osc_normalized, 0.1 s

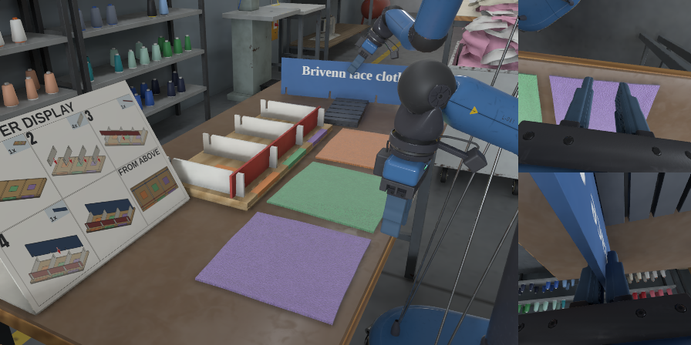R 129 -780 127, 48 -26 -84, 48 88 0, 10. L 401 220 129, 6 -5 -100, 64 77 0, 30. Base. Camera 708 812 527, -13 -89 -44, -99 15 -1

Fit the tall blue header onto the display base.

[0.019, 0.014, 0.132, 0.000, 0.000, 0.000, 1.00, 0.000, 0.000, 0.000, 0.000, 0.000, 0.000, 0.35, 0.000, 0.000, 0.000]
